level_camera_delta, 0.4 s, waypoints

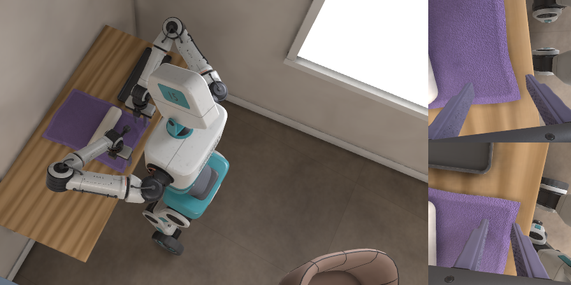R -133 1816 890, -2 100 -5, 92 0 -39, 36. L -215 1816 697, 2 100 5, 92 0 -39, 84. Base. Camera 1863, 11 91 40, 99 -12 0

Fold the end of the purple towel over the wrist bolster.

R499523499 L500523498500500500463 B500500500
